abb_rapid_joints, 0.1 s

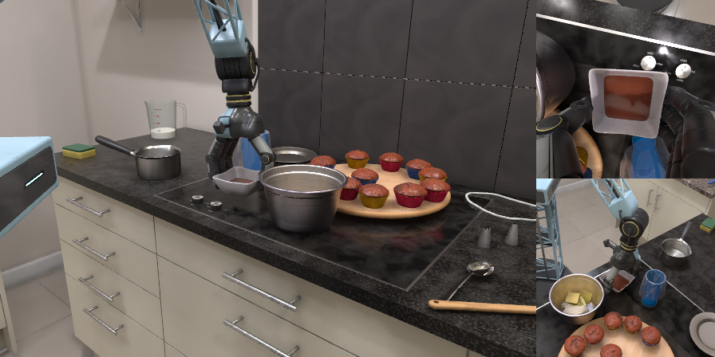R joints -47 49 14 91 -23 46 -70, 472 586 63, 5 -11 -99, -81 58 -10, 92, tips 0 -61 176, 30 54 178, 0 54 178, -30 51 178. Torso joints 622. Camera 436 -433 406, 9 94 -32, 100 -9 1
MoveAbsJ [-47.4,49.1,14.1,91.5,-22.8,46.2,-70.4], vmax, fine, tool0;
g_MoveTo 92.4;
Set_thumb [0.0,-61.5,175.6];
Set_index [30.3,54.0,178.0];
Set_middle [0.0,54.2,178.0];
Set_ring [-30.3,51.0,177.9];
Set_torso [622.0];

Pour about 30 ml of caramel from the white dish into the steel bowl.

MoveAbsJ [-45.9,46.0,15.7,91.0,-21.2,50.2,-71.8], vmax, fine, tool0;
g_MoveTo 77.5;
Set_thumb [0.0,-44.8,175.2];
Set_index [30.3,41.5,177.2];
Set_middle [0.0,41.6,177.2];
Set_ring [-30.3,41.5,177.2];
